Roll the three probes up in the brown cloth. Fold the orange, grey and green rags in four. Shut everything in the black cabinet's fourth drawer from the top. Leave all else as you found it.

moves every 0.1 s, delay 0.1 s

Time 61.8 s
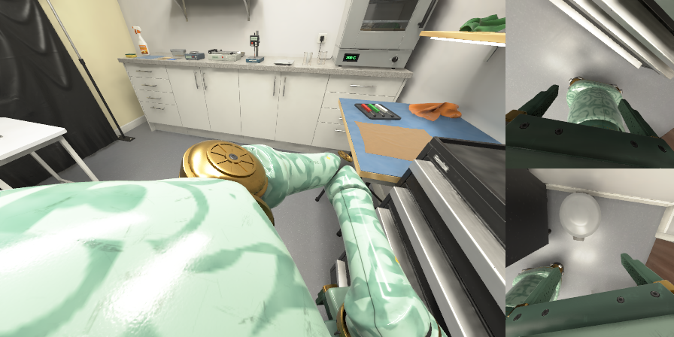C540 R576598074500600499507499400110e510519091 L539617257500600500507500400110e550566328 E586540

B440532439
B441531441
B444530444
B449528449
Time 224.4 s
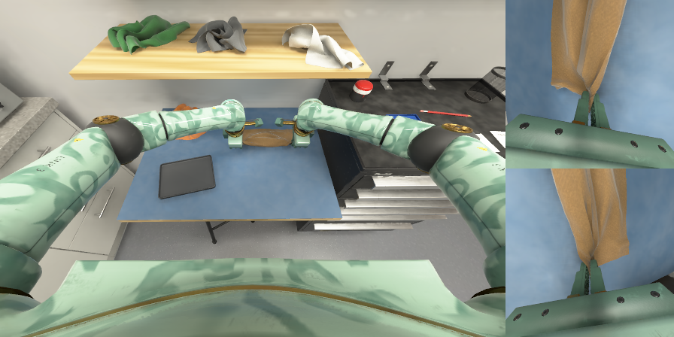C558 R545636364500596530500470596006e590561298 L484636364500595530500530405006e433561304 E500558

R501500476497500500500 L500500477497500500500
R501500476497500500500 L500500476497500501500
R500499477e511496496 L500499477497500500500
R501500477497500500500 L500499477497500500500
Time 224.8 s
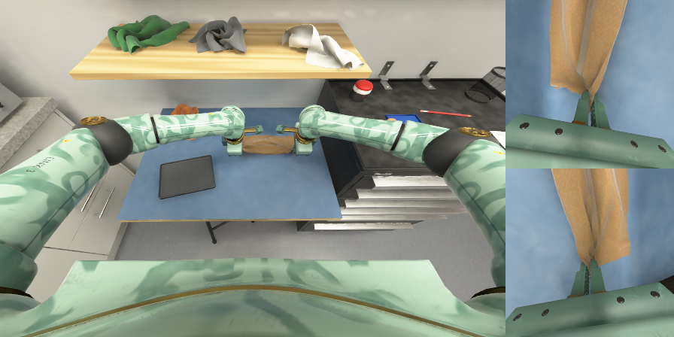C558 R545636355500596526500474596006e596561295 L484636355500596527500527404006e427561303 E500558

R500500477497500500500 L499500476497500500500
R501500476497500500500 L500500476497500500500
R500500476497500499500 L500500477
R501500477497500499500 L500499477498500501500
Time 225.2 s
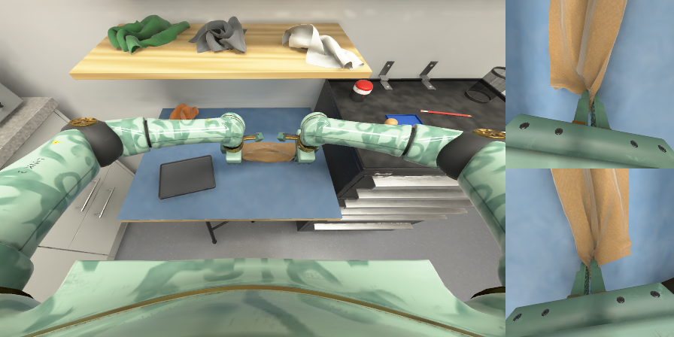C558 R545636345500597523500477597005e600559293 L484636345500597523500523403006e423561302 E500558

R500500477497500500500 L500499476497500500500
R501500476497500500500 L499499477497500500500
R500500476497500500500 L499500477497500500500
R500500477 L500500477497500500500
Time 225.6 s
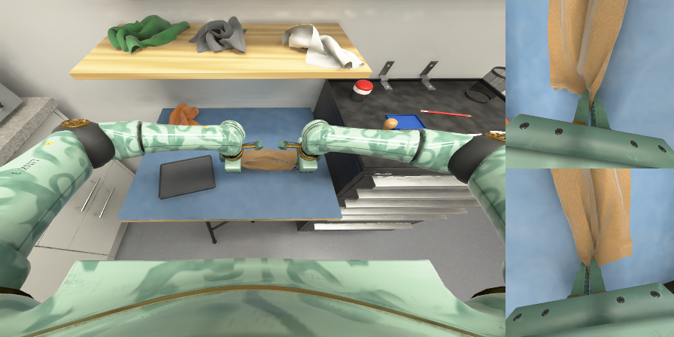C558 R545636335500598520500480598006e604559290 L484636335500598520500520402006e419561301 E500558

R500500477498500500500 L500500477497500500500e496497500
R501500476497500500500 L500500476497500501500
R501500477497500500500 L500500477
R501500476497500500500 L500500476498500500500
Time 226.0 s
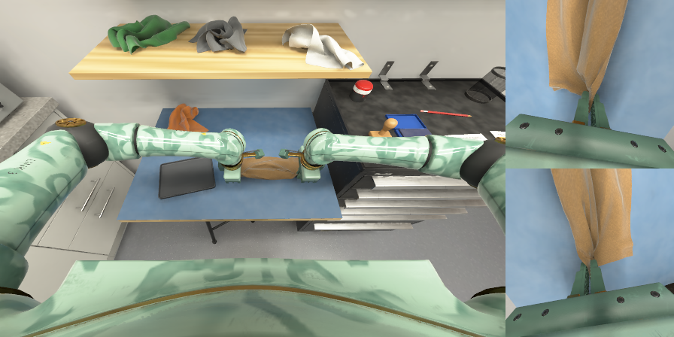C558 R545636325500599517500483599006e607559288 L484636325500599516500516401006e418560301 E500558

R500500476497500499500 L500499476497500500500
R500500477497500499500 L500499476497500500500
R500500477497500500500 L499500477497500500500
R501500476497500500500 L500500477497500500500
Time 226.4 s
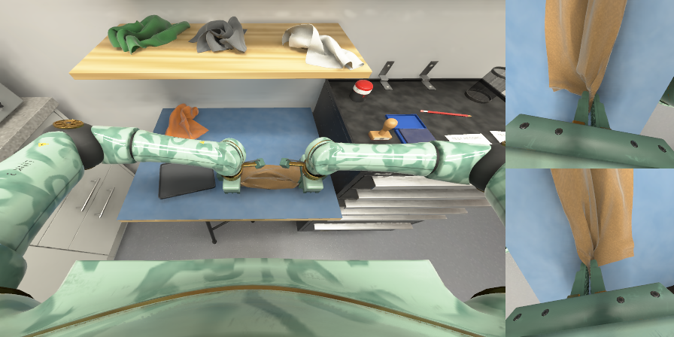C558 R545636316500599513500487599006e609559286 L484636315500599513500513401006e416560301 E500558

R501500476 L500500477497500500500
R500500478498500500500 L500500477
R500500482497500500500 L499500481498500500500
R501500486 L500499487
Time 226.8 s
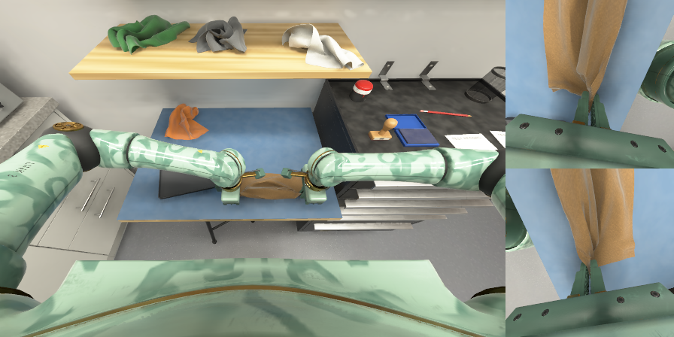C558 R545636306500599510500490599006e611560284 L484636306500600510500510400006e415561300 E500558

R501500492 L500499493
hold
hold
hold
R500500500498500500500 L500500500498500501500
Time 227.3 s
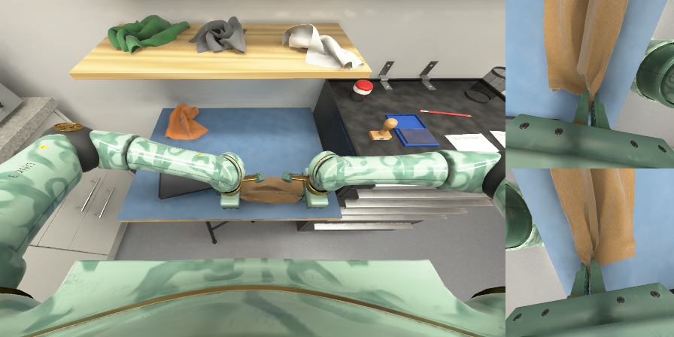C558 R545636303500600509500491600006e612560283 L484636303501600509500509400006e415562300 E500558

R500500500496500500500 L500500500496500501500
R500500500493500500500 L500499499493500500500
R500500500492500499500 L500499499492500500500
R500500500491500499500 L499500500491500500500
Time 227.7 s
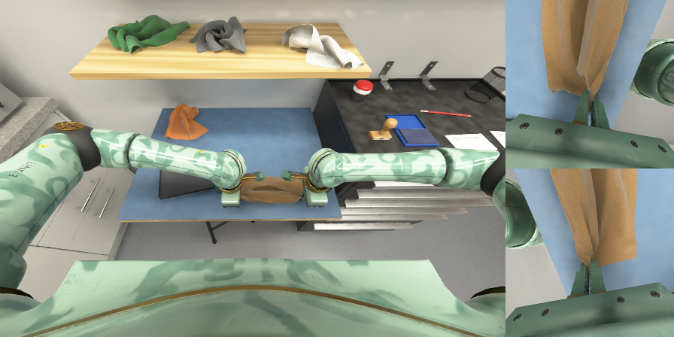C558 R545636303500600503500497600006e611559284 L484636303500600503500503400006e415561300 E500558

R500500499491500500500 L499500500491500500500
R500500500491500500500 L499500500491500500490
R500500500491500500500 L500499500491500501500
R500500500491500500500 L500499500491500501500
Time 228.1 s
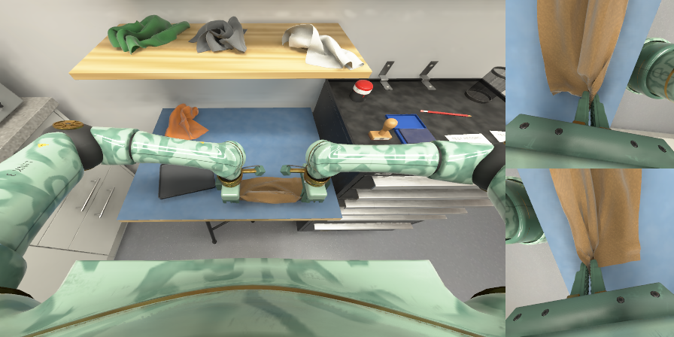C558 R545636303500599490500510599006e609559286 L484636304500600490500490400004e416561300 E500558

R500499500491500500500 L500499500491500500500
R500500501491500499500 L499500500491500500500
R500500501491500499500 L499500501491501500500
R500500501491500500500 L500499502491501500500
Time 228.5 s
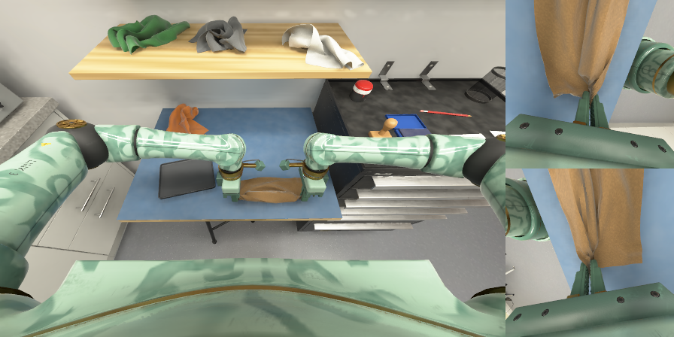C558 R545636304500597477500523597006e607558289 L484636304500597477500477403004e418561301 E500558

R501500502491500500500 L500499502491500500500
R500500502491500500500 L499499502491500500500
R500500502492500499500 L499499502491500500500
R500499502492500499500 L500500502491500501500
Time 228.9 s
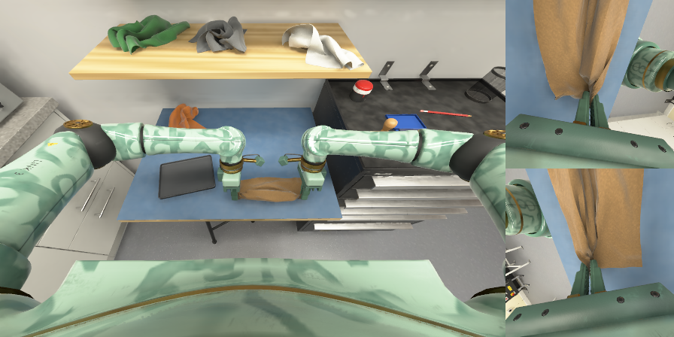C558 R545636305500593464500536593005e603558291 L484636305500593464500464407004e420561302 E500558

R500499502491500500500 L500500502491500501500
R501499502491500500500 L500499502492500500500
R500500502491500500500 L500499502492500500500
R500500503491500500500 L499499502491500500500
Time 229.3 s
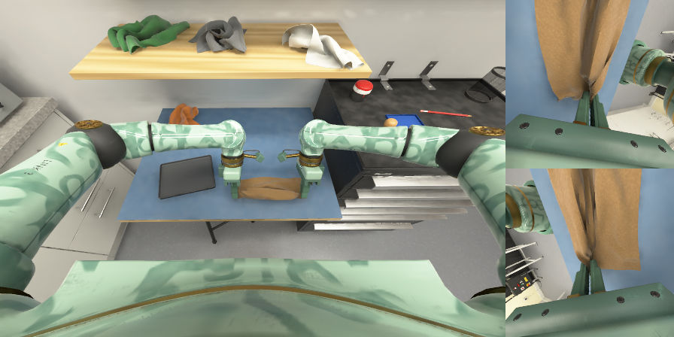C558 R545636306500588452500548588005e599559294 L484635306499588452500452412004e424562302 E500558

R500499502491500500500 L500499502491500500500
R500499502492500499500 L500500503491500500500
R500499503492500499500 L500500502491500500500
R500500503491499500500 L500500502491500500500
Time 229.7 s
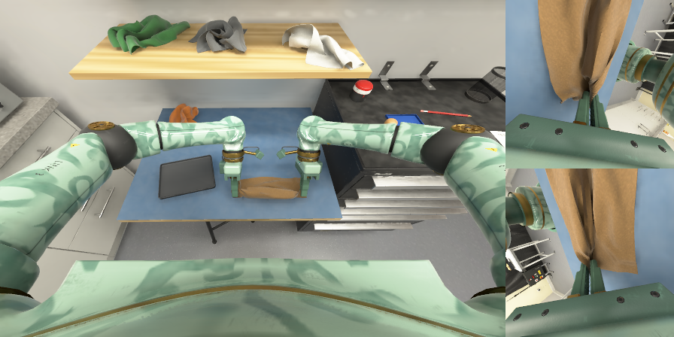C558 R545635307500581441500559581005e594560296 L484635307500581441500441419004e429564302 E500558

R500500503491499500500 L500500503492500500500
R500500502492500500500 L500499503491500501500
R500499502492500500495 L499499503491500501500
R500499502493500499500 L500500502493500500500
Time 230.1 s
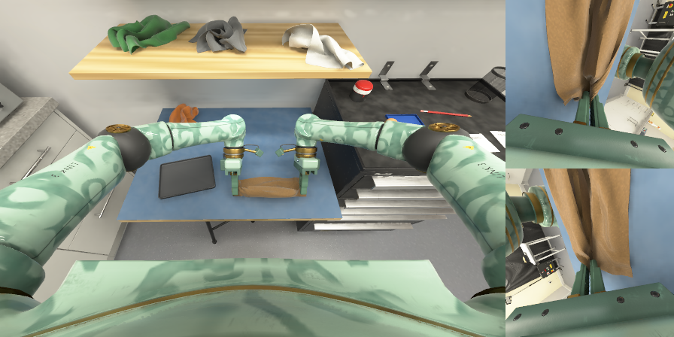C558 R545635308500572431500569572005e587561298 L485635308500572431500431428004e436565302 E500558

R500500502495500499500 L500500501496500499500
L500500500498500500500
hold
L500499499
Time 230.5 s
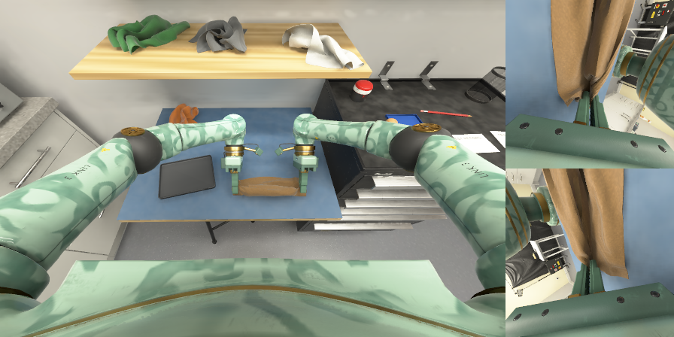C558 R545635309500567426500574567004e582563300 L485635309500567426500426433004e441567302 E500558

hold
R500499500
hold
hold
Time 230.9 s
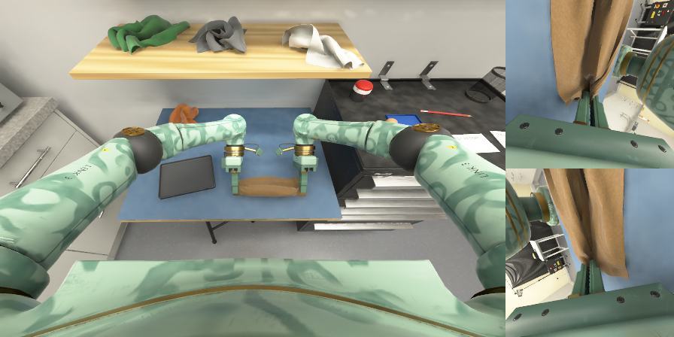C558 R545635309500567426500574567004e582563300 L485635309500567426500426433004e441567302 E500558

hold
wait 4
R501497499500500500512 L499497499500500500512
R501494499500500501527 L498494499500500500527e494501500
R501491501502500501500 L498492502502500500500e491499501
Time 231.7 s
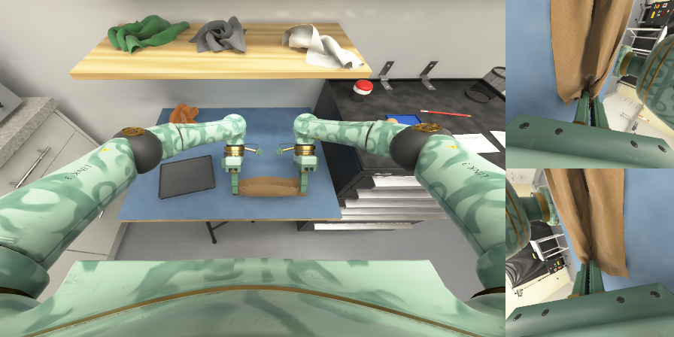C558 R545635309500567426500574567006e583562300 L485635309500567426500426433014e441566302 E500558

R501493506505500500510 L499494506505500500508
R500491509507500500500 L500491509508500500500
R500491508509500500503e510487501 L500491509509500500500
R500491506511500500500 L500491506511500500500
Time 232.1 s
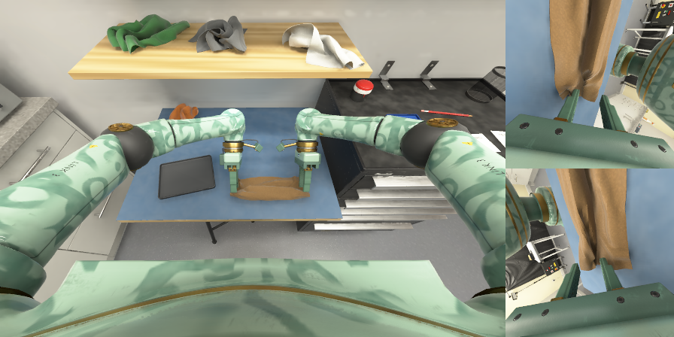C558 R545631311500571430500570571038e586559299 L484631311500572430500430428039e436564302 E500558

R500492504512500500500 L500493504513500500504
R500493503513500501500 L500494503513500500500
R500494502513500501504 L500493502513500499500
R500494502514500500500 L500494502513500499500
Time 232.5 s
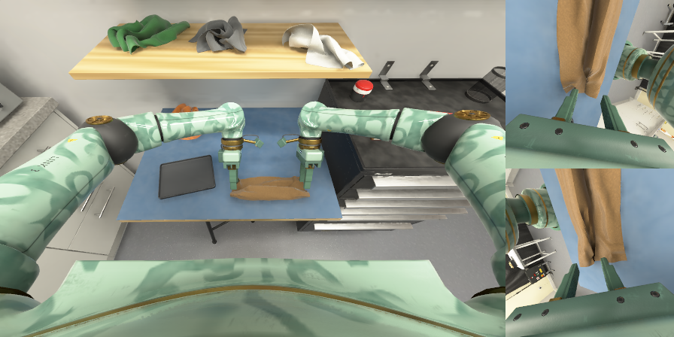C558 R545628313500582443500557582041e593554298 L484628313500583444500444417043e429560304 E500558

R499495503514501500500 L500495503513500500503
R499497502513500500500 L500497503513500500500
R500498501513500500500 L500498502514500500500
R501499500513500500500 L500499499514500500500
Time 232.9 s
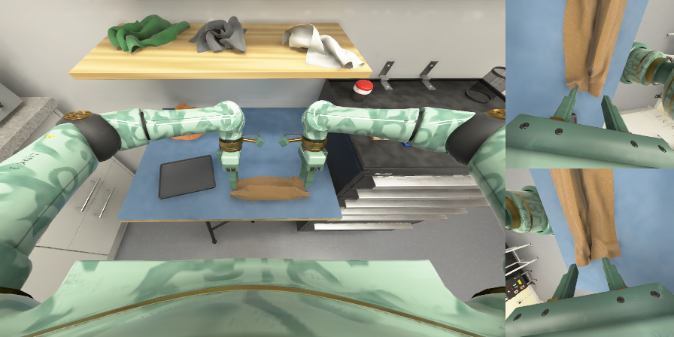C558 R545626314500592461500539592045e600552296 L484626315500592461500461408046e422558303 E500558

R501499498513500501500 L500498497513500500500
R500499496513500500500 L500498496513500500500
R500499495514500500500 L500499495513500500500
R500499494513500500500 L500499494513500500500
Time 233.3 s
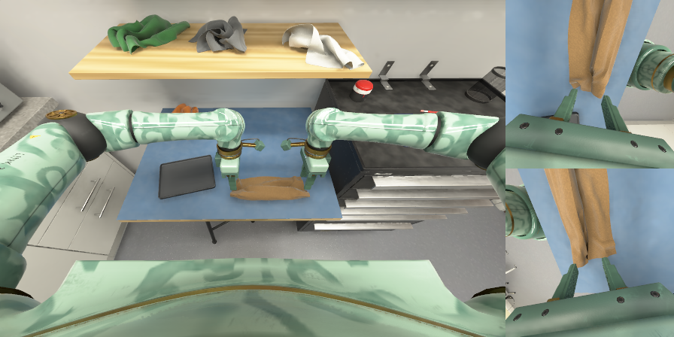C558 R545626314500598480500520598045e606551292 L484626314500598481500481402046e417556302 E500558

R500499492513500500500 L500499493513500500500
R500499492513500500500 L500499493513500500500
R500499492514500501500 L499499492514500500500
R500499492513500500500 L499499492514500501500
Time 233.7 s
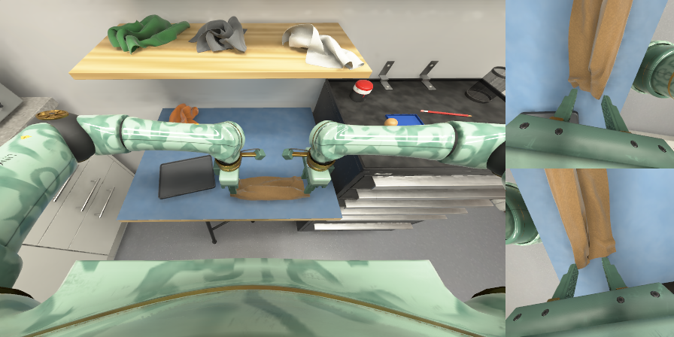C558 R545626311500600500500500600045e610551288 L484626311500600500500500400046e414556302 E500558

R500499492513500500500 L500499493513500501500
R500500494513500500500 L501499494513500500500
R500500495514500500500 L500500494513500500500
R500501494514500500500 L500502493513500500500
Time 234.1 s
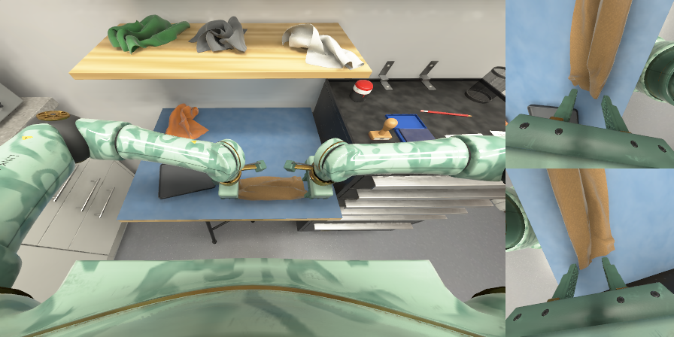C558 R545625309500598520500480598045e614553284 L484625309500598520500520402046e414556301 E500558

R500502493513500500500 L500502494514500500500
R500503493513500500500 L500503494514500500500
R500504493513500500500 L500503493513500500500
R500503495511500500500 L500503494510500500500
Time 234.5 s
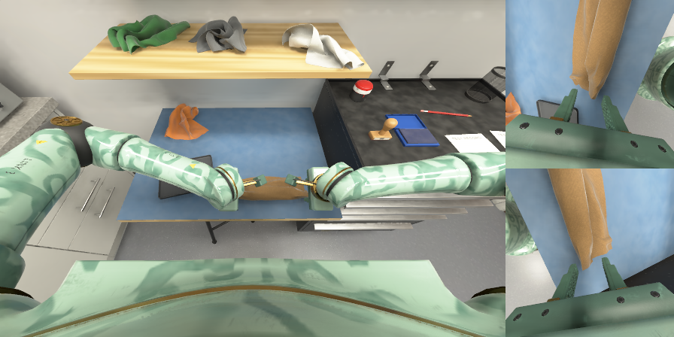C558 R545626306500592539500461592045e615558281 L484626306500592539500539408046e416559301 E500558

R500502496508500500500 L500502496508500500500
L500501498
hold
hold
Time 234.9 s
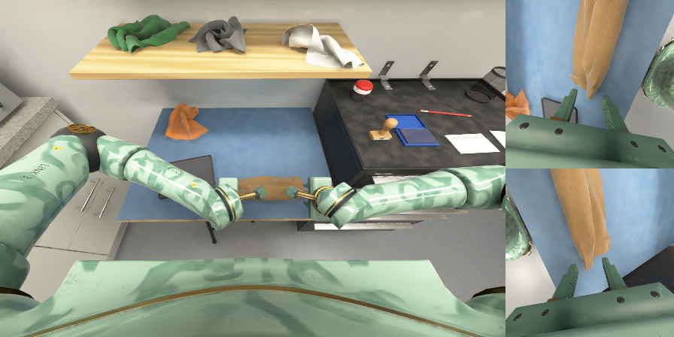C558 R545627304500587549500451587045e615562279 L484627304500587550500550413046e418563300 E500558

R499501501499499500500 L500501501498500500500
R499502502497499500497 L501502503496500500496
R499504504494500500500 L501504504494500500500
R499505505492500500496 L500506505492500500497
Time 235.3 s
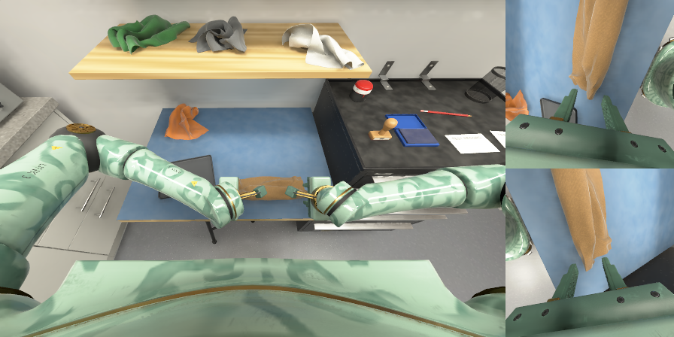C558 R545628305500588548499452588043e615561279 L484628305500588547500547412042e418562300 E500558

R499506504491500500500 L500507504492501500500
R499507503492500500500 L501507503492501500500
R499507503494500500500 L501507503494500500500
R500507503 L500507503
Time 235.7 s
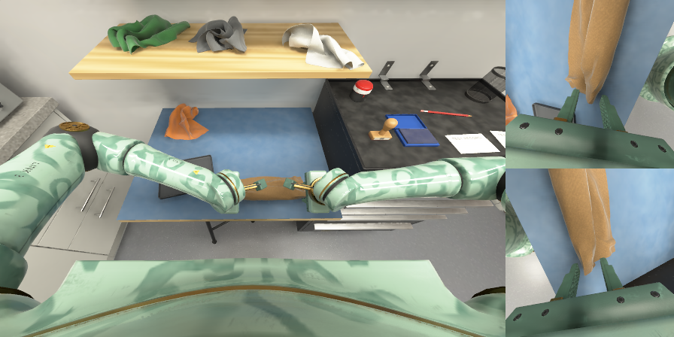C558 R545631307500593537499463593039e614560281 L485631307500593537499537407039e416561300 E500558

R500507503 L500507503499500500500
R500508502 L500507502
R500506502 L500506502
R500505501 L500505501
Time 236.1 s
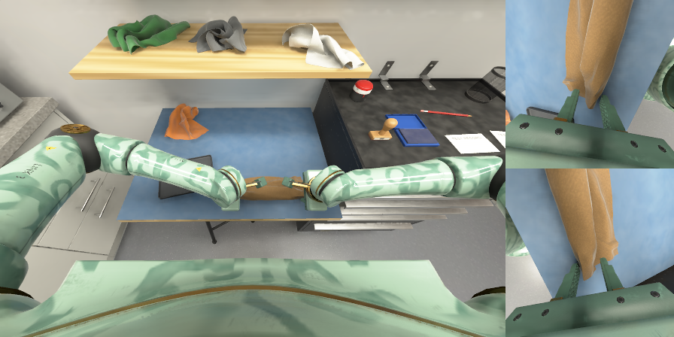C558 R545634308500594535499465594039e613561282 L485634308500594534500534406039e416563300 E500558

L500503500
hold
hold
hold
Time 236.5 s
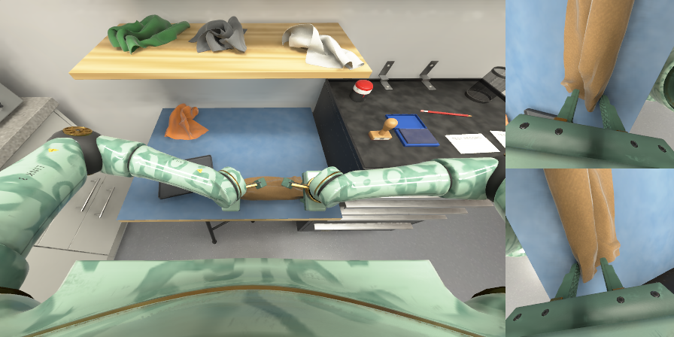C558 R545635308500594535499465594039e613561282 L485635309500594534499534406039e416564299 E500558

R500500500500500501494 L500500500500500500493
R500500501500500501488 L500500500500500500487
R500501501500501500500 L500500500
R500501500500501500493 L500500500500499500494
R500501500 L500501500
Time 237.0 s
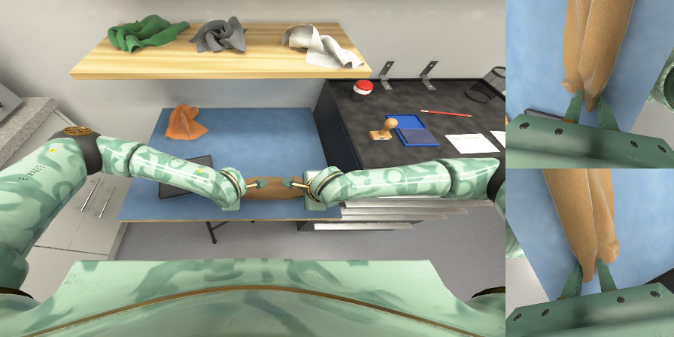C558 R545636309499594535500465594027e613561282 L485636309500594534499534406026e416564299 E500558

R500500500500500500494 L500501500501500500494
R500501500 L500501500
R500501500500500500493 L500501500500500499493
R500501500 L500501501
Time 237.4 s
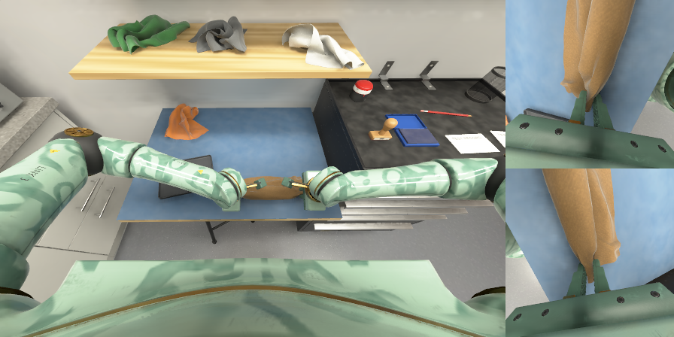C558 R545636309499594535501465594014e613561281 L485636309500594535500535406014e417564299 E500558

R500501501 L500501501500500500500
hold
R500500500
L500500500500500500490
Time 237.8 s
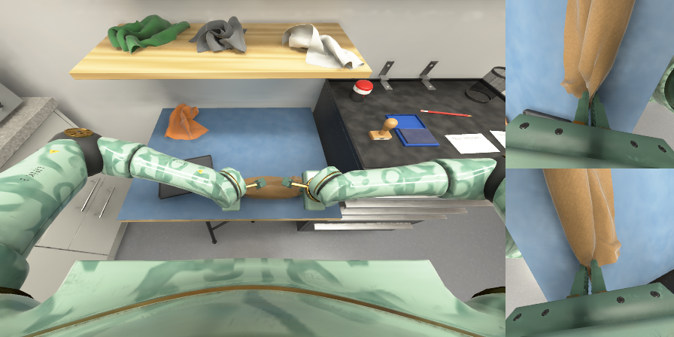C558 R545637309499594534501466594007e613562282 L485636309500594534500534406006e416564299 E500558

hold
R500500501 L500501500
hold
hold
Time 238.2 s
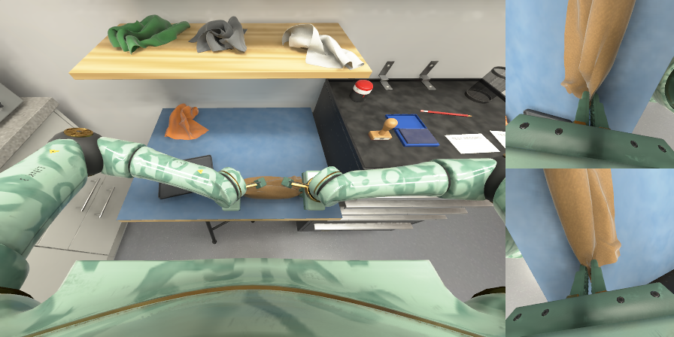C558 R545637309499594534501466594007e613562282 L485636309500594535500535406005e416564299 E500558

hold
hold
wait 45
R500499499498500500500 L500501500498500500500
R500499499496500500500 L500500500496500500500
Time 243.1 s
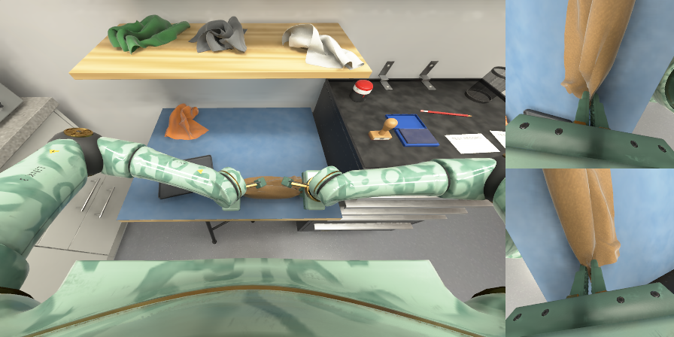C558 R545637309499594534501466594007e613562282 L485636309500594534500534406005e416564299 E500558

R500499501494500499500 L500500500493500500500
R500499501492500499500e496491508 L500500500491500500500
R500499500491499499500 L500500500491500500500
R500498500491500500500 L500500500491500500500
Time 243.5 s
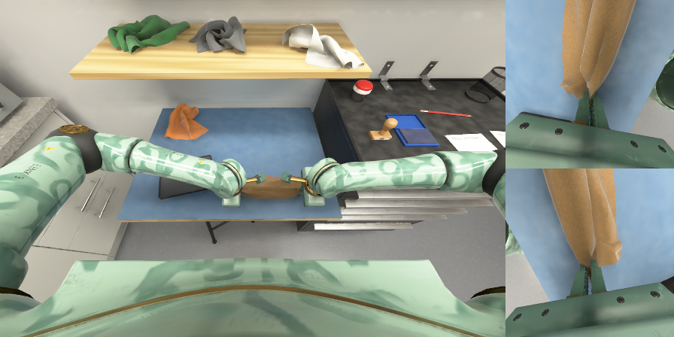C558 R545636310500597525500475597007e612560284 L485636310500597525500525403005e416563300 E500558

R500498500491500500500 L500499500491500500500
R500498501491500500500 L500499501491500500500
R500499500491500500500 L500499501491500500500
R500499500491500500500 L500499501491500500500
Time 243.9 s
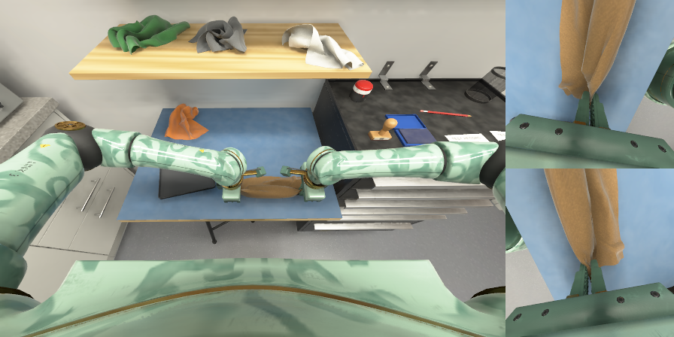C558 R545636310500599511500489599007e610557286 L485636310500599512500512401005e416561300 E500558

R500499501491500499500 L500499500491500500500
R500499501491500499500 L500500501491500500500
R500500501491500500500 L500500501491500500500
R500500501491500500500 L500499501491500500500
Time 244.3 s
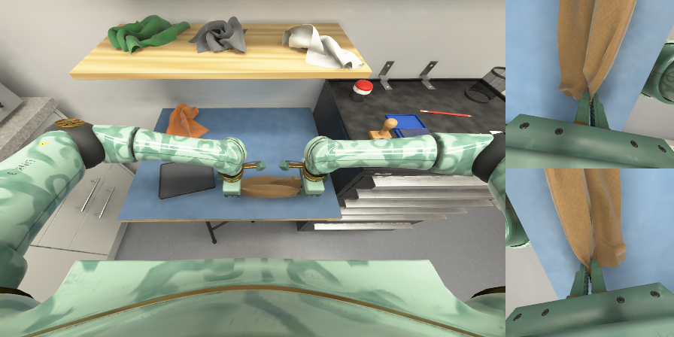C558 R545636310500600498500502600007e608555289 L485636310500600498500498400004e417560301 E500558

R500499501491500500500 L500499501491500500500
R500499501491500500500 L500499501491500500500
R500499502491500500500 L500499501491500500500
R500499502491500500500 L500499502491500500500
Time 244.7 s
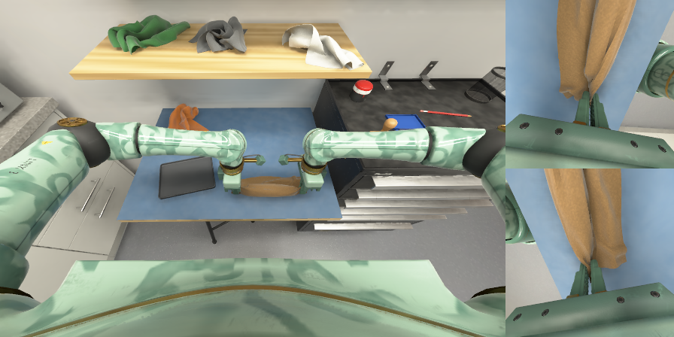C558 R545636311500599485500515599007e606555291 L485636311500599485500485401004e418560301 E500558

R500499502491500500500 L499499502491500500500
R500499502491500500500 L499499501491500500500
R500499502491500499500 L500499502491500500500
R500499502491500499500 L500499502491500500500
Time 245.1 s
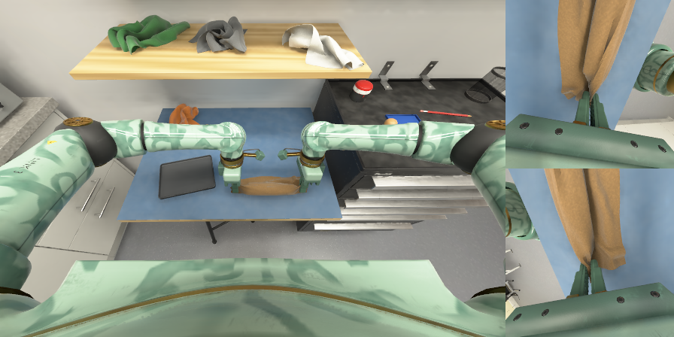C558 R544635312500596471500529596007e602555293 L485636312500596472500472404004e421560302 E500558

R500499502491500500500 L500499502491500500500
R500498502491500500500 L500499502491500500500
R500499501492500500500 L500499502491500500500
R500499502492500500500 L500499502491500500500
